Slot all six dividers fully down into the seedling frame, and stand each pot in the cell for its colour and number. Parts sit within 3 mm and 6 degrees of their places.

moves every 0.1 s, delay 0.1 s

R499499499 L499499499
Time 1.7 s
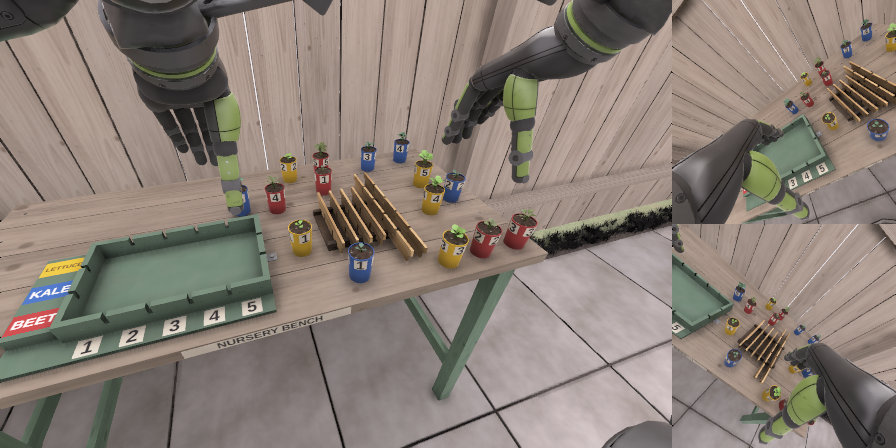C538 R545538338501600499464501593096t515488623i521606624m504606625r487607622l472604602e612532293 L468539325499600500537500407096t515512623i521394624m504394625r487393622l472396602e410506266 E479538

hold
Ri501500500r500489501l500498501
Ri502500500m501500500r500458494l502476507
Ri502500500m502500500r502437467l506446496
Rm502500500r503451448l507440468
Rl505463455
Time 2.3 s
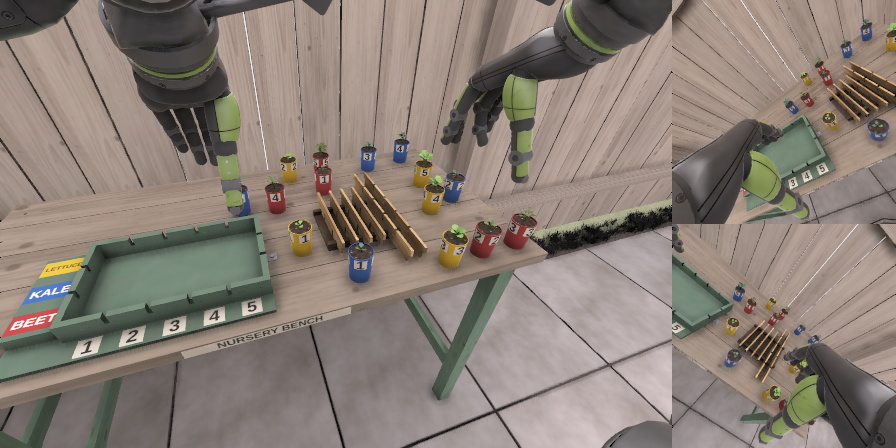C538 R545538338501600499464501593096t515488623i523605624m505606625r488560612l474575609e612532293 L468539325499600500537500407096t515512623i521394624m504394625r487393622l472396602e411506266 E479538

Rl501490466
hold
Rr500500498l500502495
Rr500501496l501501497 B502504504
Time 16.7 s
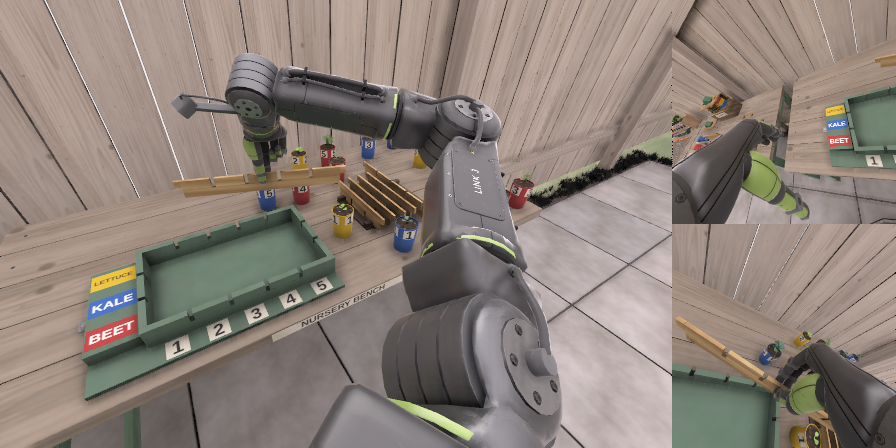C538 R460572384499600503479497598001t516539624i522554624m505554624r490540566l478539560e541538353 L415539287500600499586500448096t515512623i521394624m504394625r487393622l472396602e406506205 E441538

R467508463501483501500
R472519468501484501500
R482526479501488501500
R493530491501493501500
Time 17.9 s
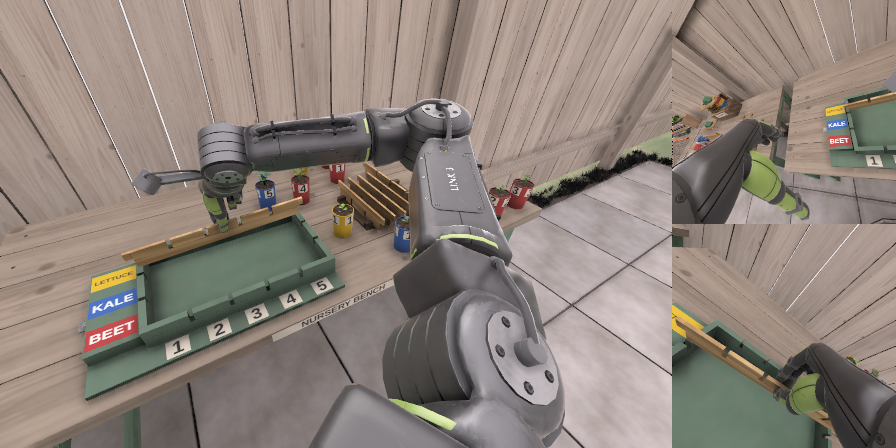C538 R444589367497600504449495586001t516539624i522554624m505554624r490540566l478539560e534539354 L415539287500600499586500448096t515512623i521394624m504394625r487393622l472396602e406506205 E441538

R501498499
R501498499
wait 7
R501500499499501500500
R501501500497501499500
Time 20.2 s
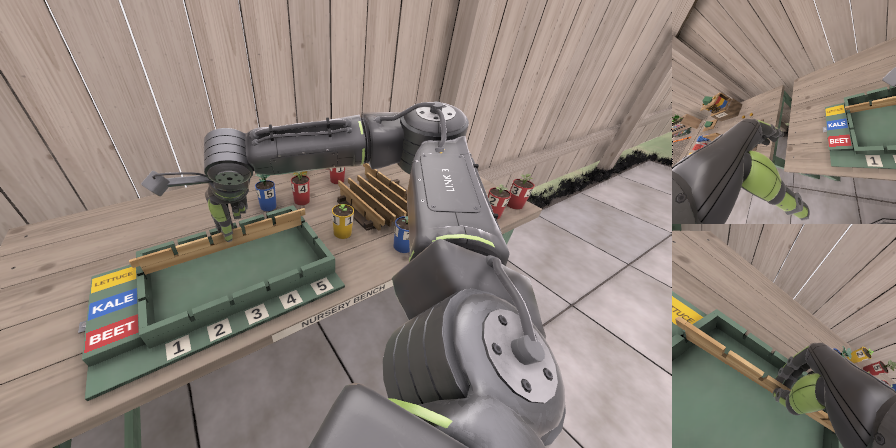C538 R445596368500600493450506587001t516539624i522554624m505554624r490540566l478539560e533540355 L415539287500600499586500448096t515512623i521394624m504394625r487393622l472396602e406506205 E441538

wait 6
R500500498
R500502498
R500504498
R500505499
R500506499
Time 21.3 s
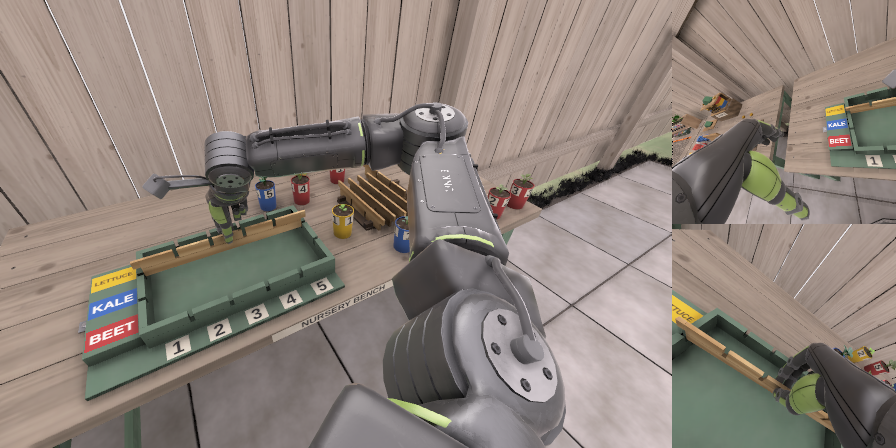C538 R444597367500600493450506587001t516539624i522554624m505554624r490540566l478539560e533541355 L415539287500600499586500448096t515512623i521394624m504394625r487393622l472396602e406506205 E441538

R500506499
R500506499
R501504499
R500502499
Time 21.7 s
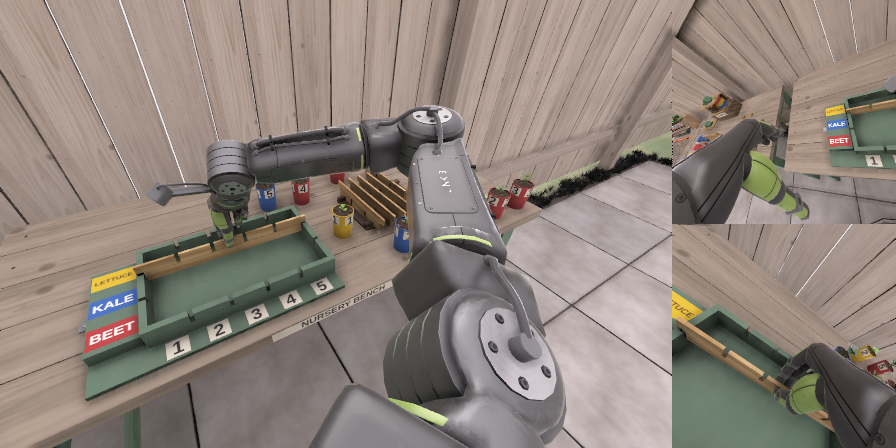C538 R444600368500600493450506587001t516539624i522554624m505554624r490540566l478539560e533541355 L415539287500600499586500448096t515512623i521394624m504394625r487393622l472396602e406506205 E441538

R500500500
R500499499
hold
R501499497
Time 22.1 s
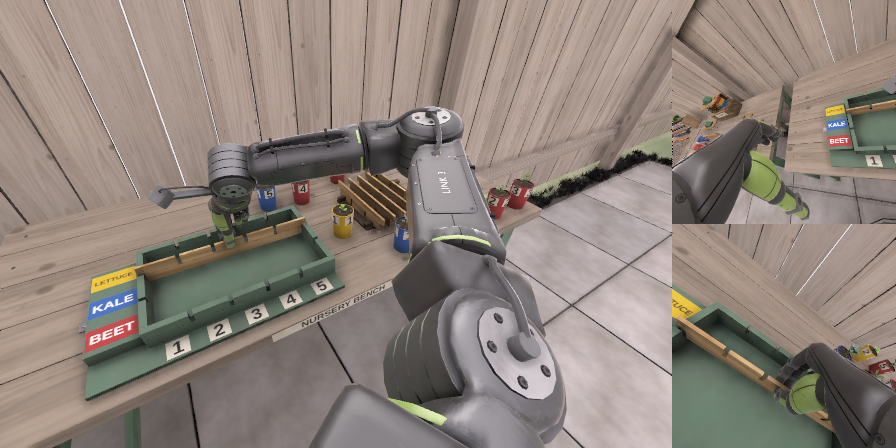C538 R444601368500600493450506587001t516539624i522554624m505554624r490540566l478539560e533542355 L415539287500600499586500448096t515512623i521394624m504394625r487393622l472396602e406506205 E441538

R502499496
R501499498
hold
R500500499
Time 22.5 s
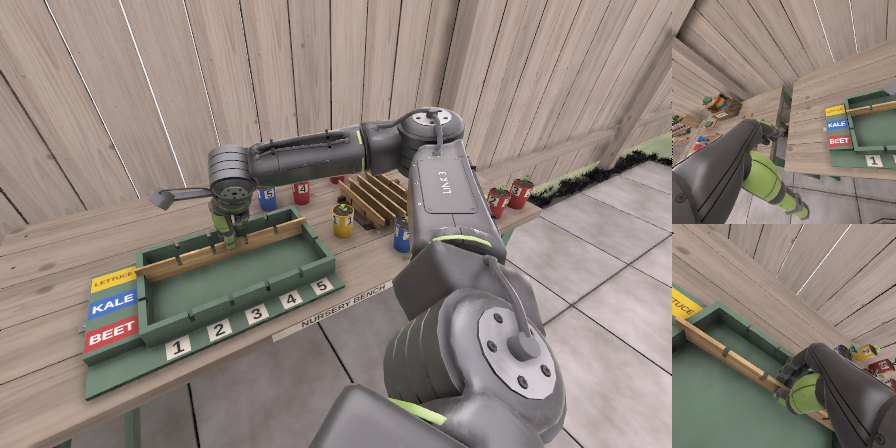C538 R445602367500600493450506587001t516539624i522555624m505555624r490540566l478539560e533542355 L415539287500600499586500448096t515512623i521394624m504394625r487393622l472396602e406506205 E441538

R500501499
hold
hold
hold
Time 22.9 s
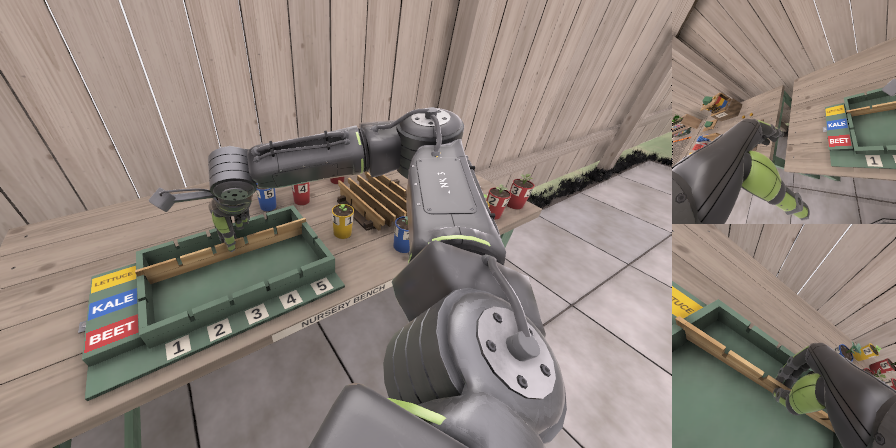C538 R445602367500600493450506587001t516539624i522555624m505555624r490540566l478539560e533542355 L415539287500600499586500448096t515512623i521394624m504394625r487393622l472396602e406506205 E441538

R500502499
R500505499
R501506499
R501505499
hold
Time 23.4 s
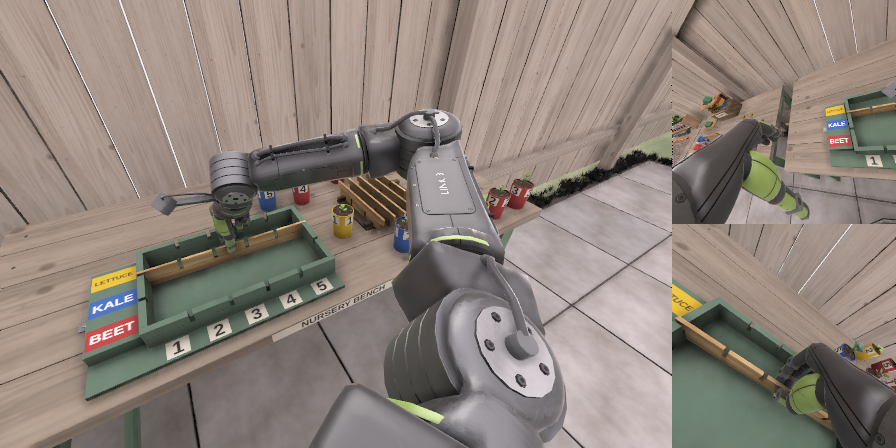C538 R444604368500600493450506587001t516539624i522555624m505555624r490540566l478539560e533543355 L415539287500600499586500448096t515512623i521394624m504394625r487393622l472396602e406506205 E441538

R501501498
hold
hold
Rt499503499i499497499m499499500
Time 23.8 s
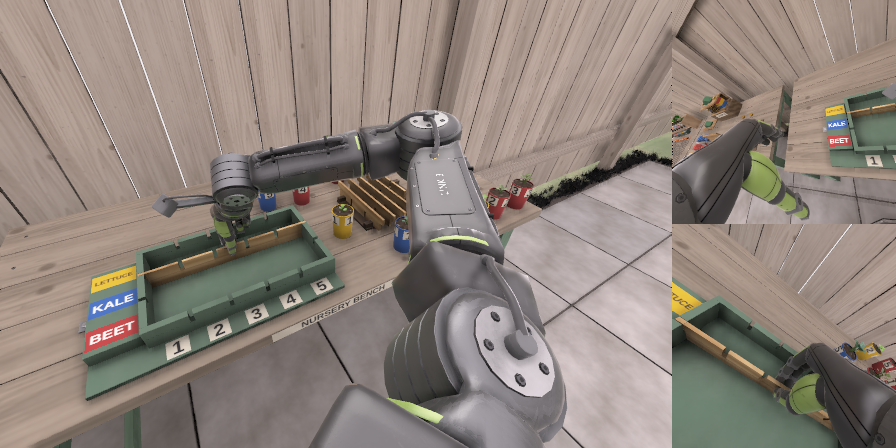C538 R444605368500600494450506587001t516539624i522554624m505554624r490540566l478539560e533543355 L415539287499600499586500448096t515512623i521394624m504394625r487393622l472396602e406506205 E441538

Rt500501500i500499500m500499500
Rt500498500i500502500m500502500
Rt500497500i500504500m500504500
Rt500496500i500505500m500505500
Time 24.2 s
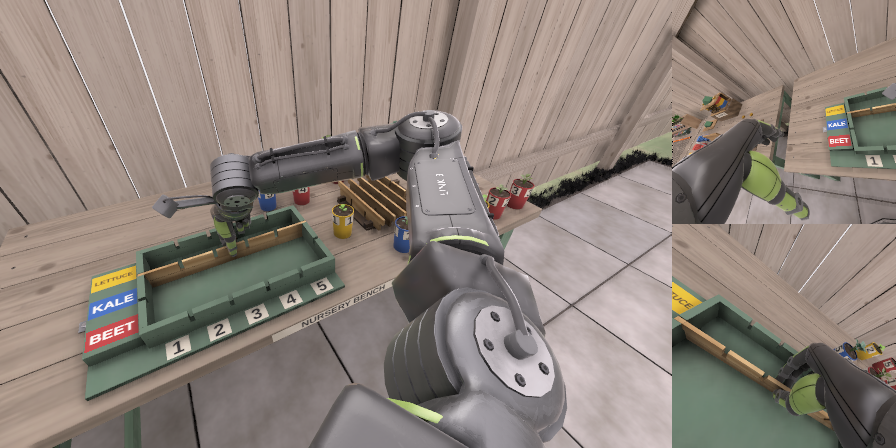C538 R445605367500600493450506587005t516536625i522556625m505556624r490540566l478539560e533543355 L415539287500600499586500448096t515512623i521394624m504394625r487393622l472396602e406506205 E441538

Rt500497500m500503500
Rt500497500i501502501m501502501
Ri501502501m501502501
Rm501502501
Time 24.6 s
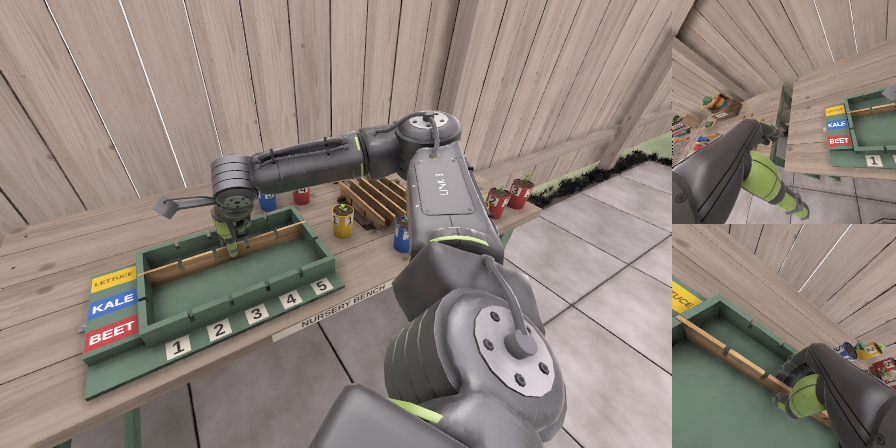C538 R445605367500600493450506587013t515532624i522561625m505560624r490540566l478539560e533543355 L415539287500600499586500448096t515512623i521394624m504394625r487393622l472396602e406506205 E441538

Rt500499500i501501500
Ri501501500m500501500
Rm500501500
hold
R500499499
R500494499t500501500i500499500m500499500
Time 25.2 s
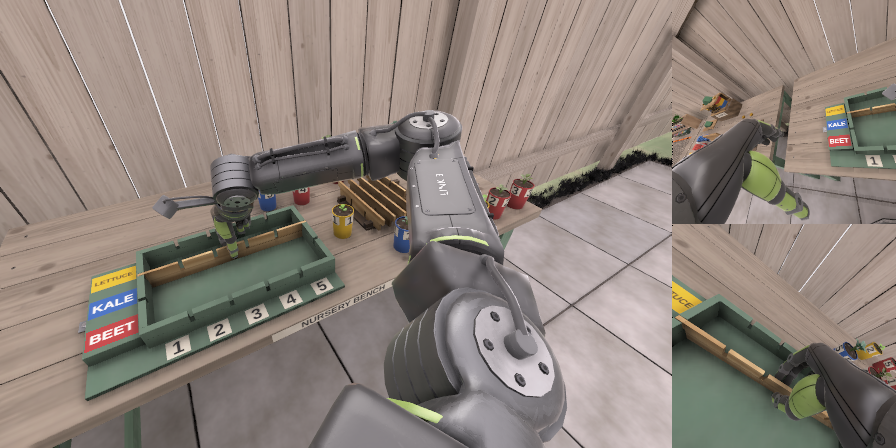C538 R445605367500600493450506587016t515531624i524562625m506562625r490540566l478539560e533543355 L415539287500600499586500448096t515512623i521394624m504394625r487393622l472396602e406506205 E441538

R500485499e502493499
R502473500500502500500e503490498
R505462502500504500500e504491498
R512462510500508500500e508494498
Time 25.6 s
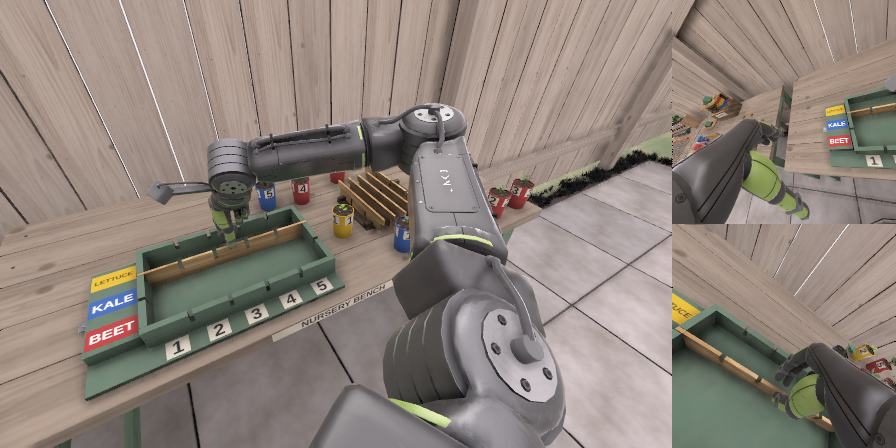C538 R445599368500600493451506587014t515532624i524561625m506562625r490540566l478539560e533541355 L415539287500600499586500448096t515512623i521394624m504394625r487393622l472396602e406506205 E441538

R522472523500514500500e512496497
R529485532500518499500
R533493535500519499500
R534497536500519500500
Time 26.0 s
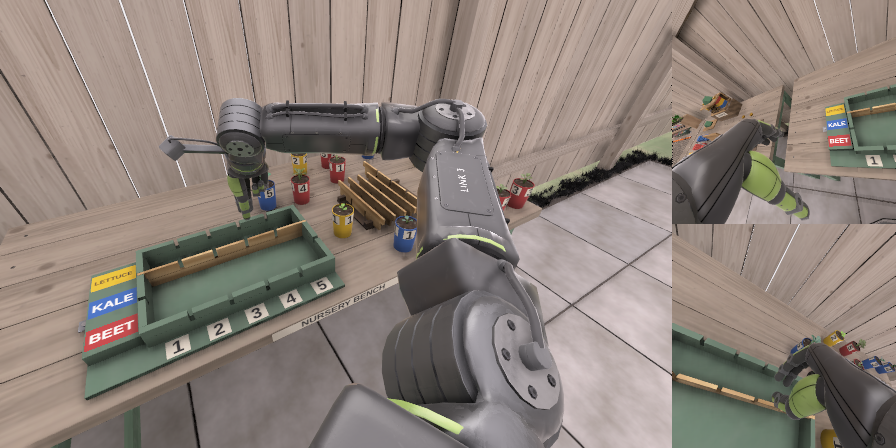C538 R453588377499600493469506595014t515532624i524561625m506561625r490540566l478539560e538539354 L415539287500600499586500448096t515512623i521394624m504394625r487393622l472396602e406506205 E441538

R534499536500520500500
R534499535500520499500
R534498535500519499500
R535498534500519499500
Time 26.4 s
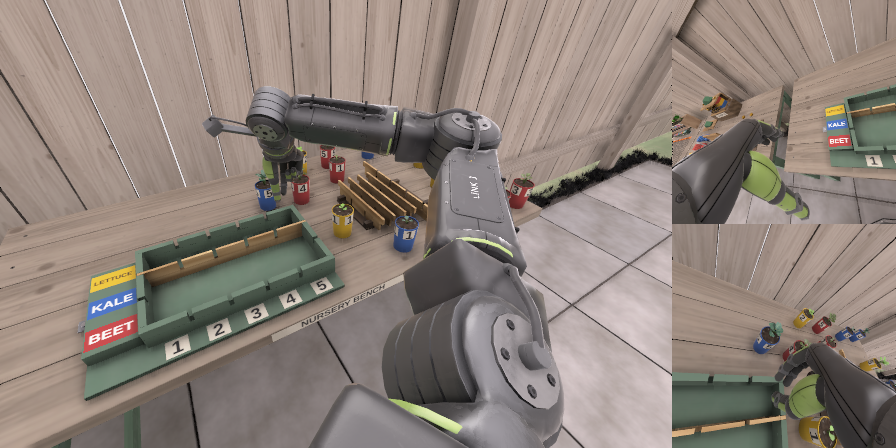C538 R470587395497600493501507600014t515532624i524561625m506561625r490540566l478539560e544543353 L415539287499600499586500448096t515512623i521394624m504394625r487393622l472396602e406506205 E441538

R537499532500519500500e508502498
R539499529500519500500e508502498
R541498528500519500500e508504498
R542499525500519499500e507505498
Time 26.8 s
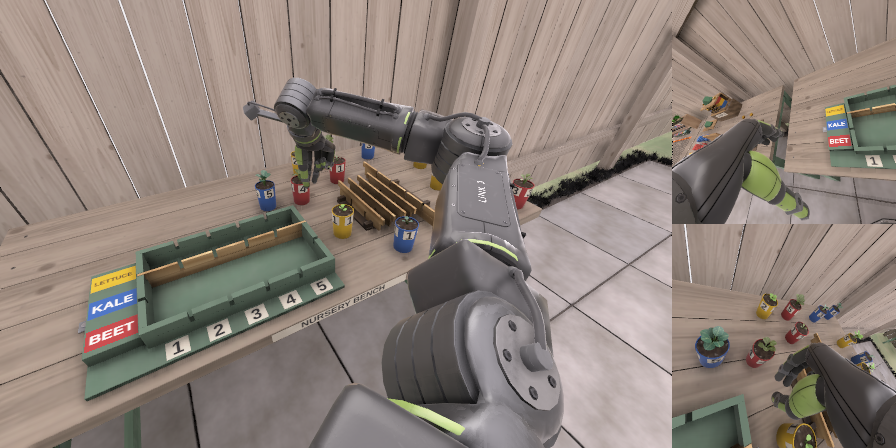C538 R486587409496600493530508595014t515532624i524561625m506561625r490540566l478539560e548544352 L415539287499600499586500448096t515512623i521394624m504394625r487393622l472396602e406506204 E441538

R543499523500519499500e506502498
R545499520500519500500
R547498517500519500500
R548498513500519500500
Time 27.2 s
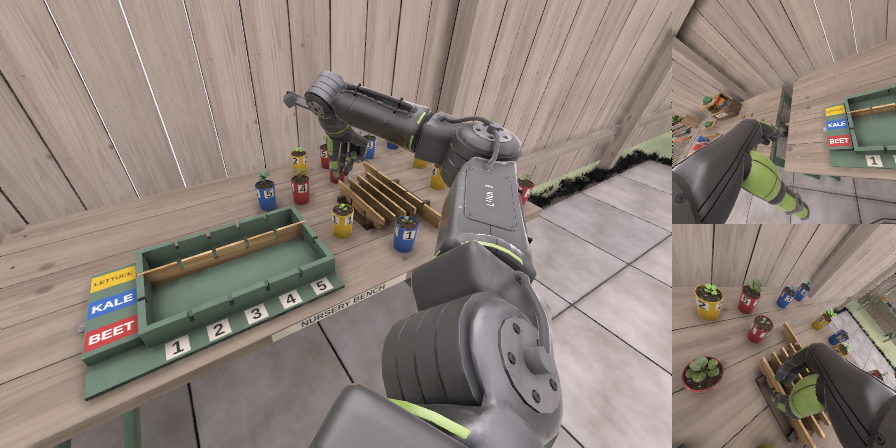C538 R505587419494600494556508583014t515532624i524561625m506561625r490540566l478539560e551546351 L415539287500600499586500448096t515512623i521394624m504394625r487393622l472396602e406506204 E441538

R548499511499519500500
R548499509499519500500
R548499509500519499500
R547503508500517499500
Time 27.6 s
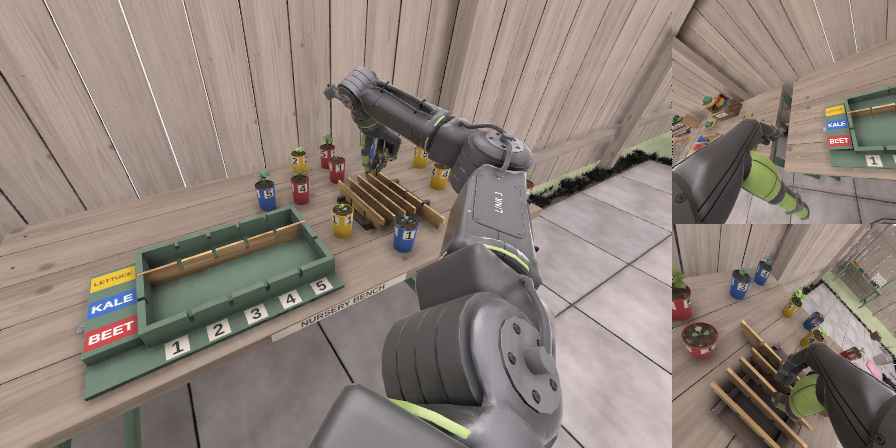C538 R526587424492600495577509563014t515532624i524561625m506561625r490540566l478539560e555549349 L415539287499600499586500448096t515512623i521394624m504394625r487393622l472396602e405506204 E441538

R544509507500514500500
R534514505500509500500
R518516502500504500500
R506512500
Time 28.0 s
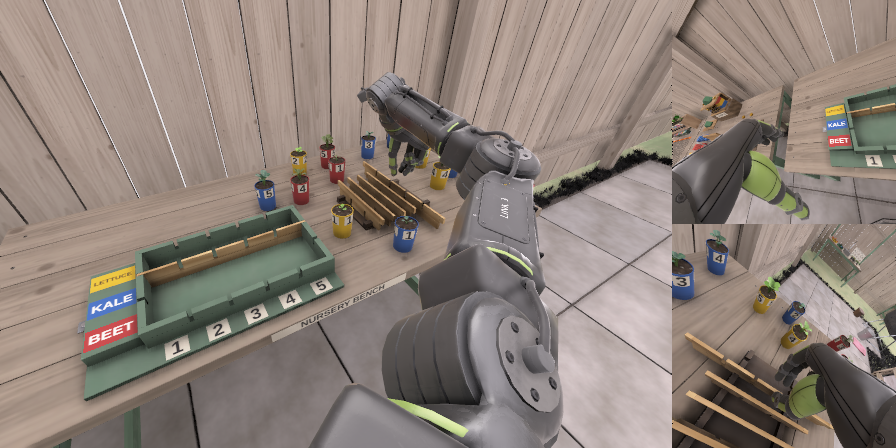C538 R543592427492600496587509548014t515532624i524561625m506561625r490540566l478539560e558551348 L415539287499600499586500448096t515512623i521394624m504394625r487393622l472396602e405506204 E441538

hold
hold
hold
hold
R500499499
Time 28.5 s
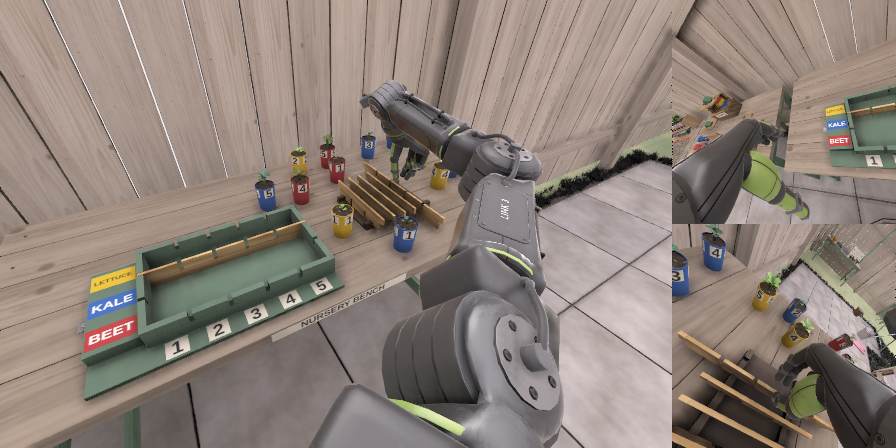C538 R544595427492600496587509548014t515532624i524561625m506561625r490540566l478539560e559552348 L415539286499600499586500448096t515512623i521394624m504394625r487393622l472396602e405506204 E441538

hold
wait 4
R499506499500500499500
R499513500
R499515500
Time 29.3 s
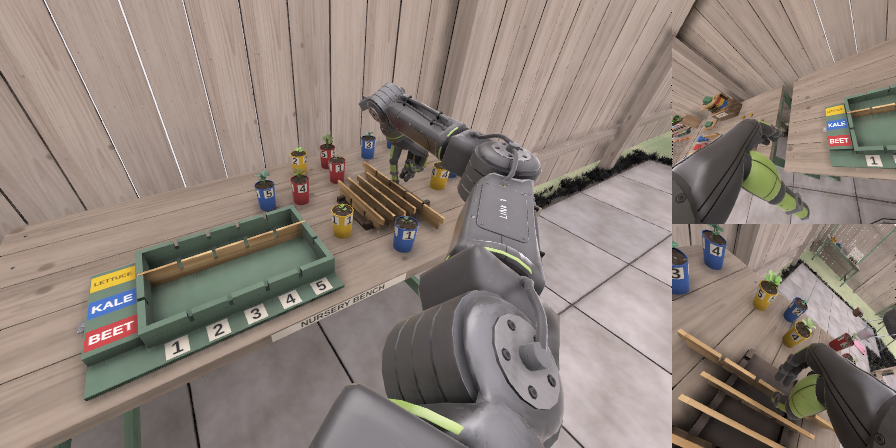C538 R543596427492600496587509548014t515532624i524561625m506561625r490540566l478539560e558552348 L415539287499600499586500448096t515512623i521394624m504394625r487393622l472396602e405506204 E441538

R500513499
R501509499
R501506499
R501505499
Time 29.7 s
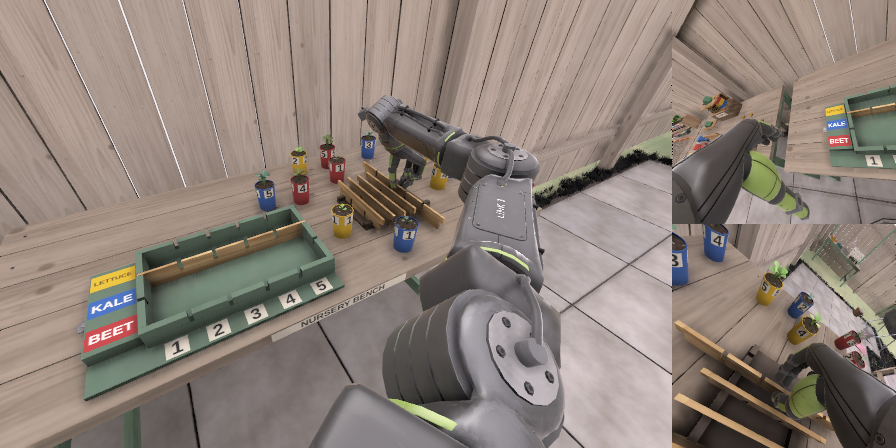C538 R543603428493600496587508548014t515532624i524561625m506561625r490540566l478539560e558552348 L415539287499600499586500448096t515512623i521394624m504394625r487393622l472396602e405506204 E441538

R501504499
hold
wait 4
R499499498
hold
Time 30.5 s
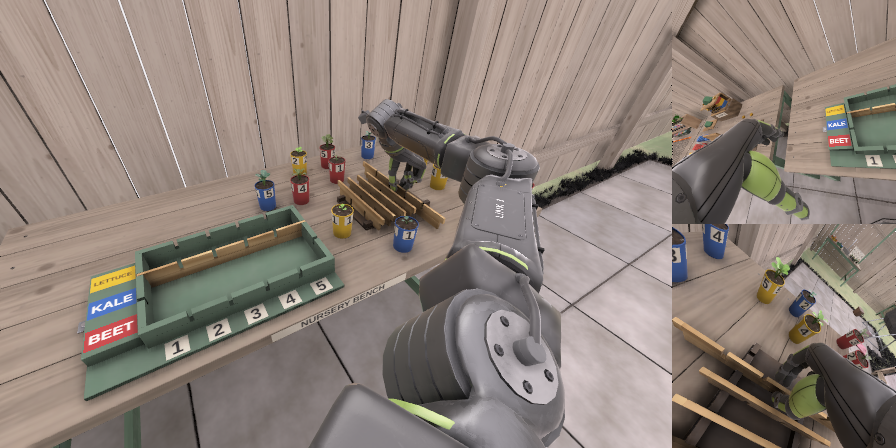C538 R544604428493600496587508548014t515532624i524561625m506561625r490540566l478539560e558553348 L415539287499600499586500448096t515512623i521394624m504394625r487393622l472396602e405506204 E441538

hold
hold
R500498499t501510499i498495499m498495500
hold
Rt501509499i498495499m499495499
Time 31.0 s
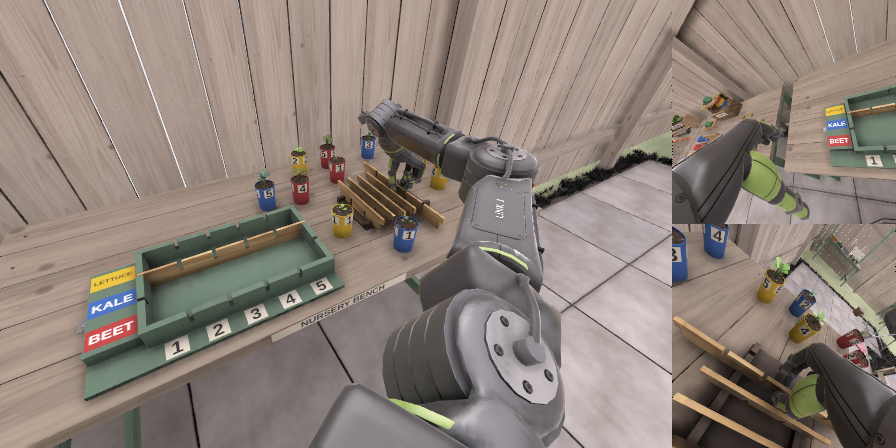C538 R544605428493600496587508548011t516534624i523560625m505560625r490540566l478539560e558553348 L415539287499600499586500448096t515512623i521394624m504394625r487393622l472396602e405506204 E441538

Rt500506499i499495499m500494498
Rt500509497i499495499m500493498
Rt501512496i499495499
Rt501515494i499494498m500493497
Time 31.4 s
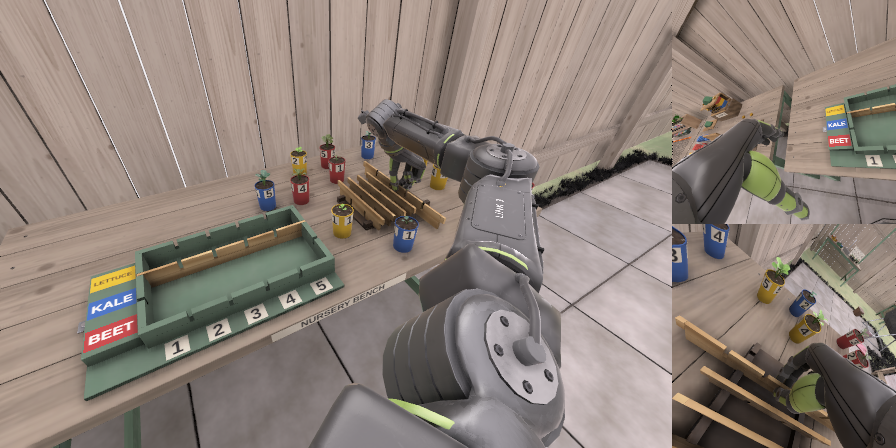C538 R543604428493600496587508548002t516539624i521556625m504556625r490540566l478539560e558553348 L415539287499600499586500448096t515512623i521394624m504394625r487393622l472396602e405506204 E441538

Rt501517493i499492497m500492496
Rt501519493i500491497
Rm501492496
hold
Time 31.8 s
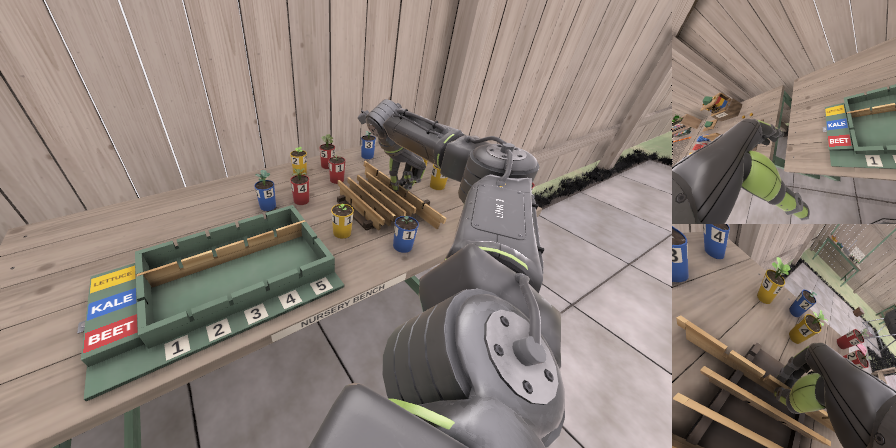C538 R543604428493600496587508549001t515540624i521556625m503556625r490540566l478539560e558553348 L415539287499600499586500448096t515512623i521394624m504394625r487393622l472396602e405506204 E441538

hold
R501492499
R501485499
R501479499
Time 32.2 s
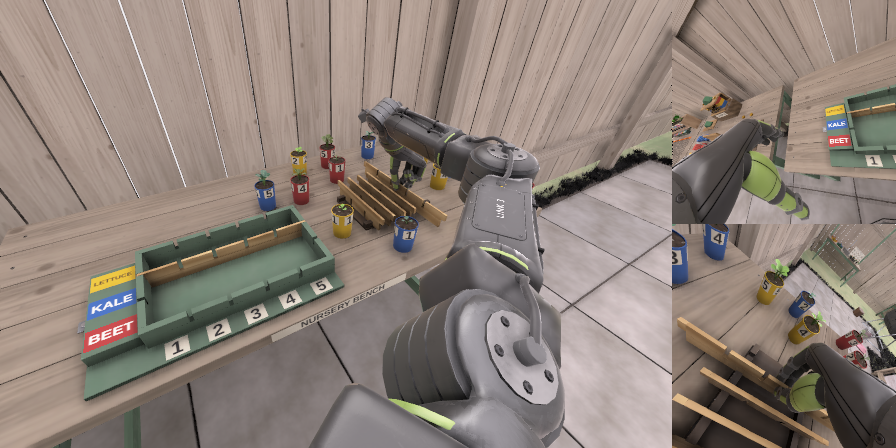C538 R544603428493600496587508549001t515541624i522557625m503557625r490540566l478539560e558553348 L415539287499600499586500448096t515512623i521394624m504394625r487393622l472396602e405506204 E441538

R501474499
R501465498
R499456498500498500500
R492451498501492499500
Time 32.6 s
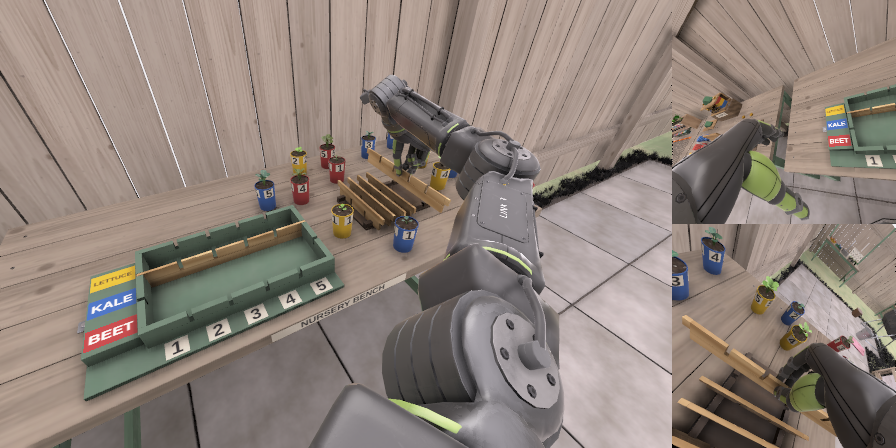C538 R544590428492600496587509549001t516541624i522557626m503556625r490540566l478539560e558551348 L415539286499600499586500448096t515512623i521394624m504394625r487393622l472396602e405506204 E441538

R482452499501487499500
R467465499501484499500e487484504
R453481500501483499500
R447491500501483499500
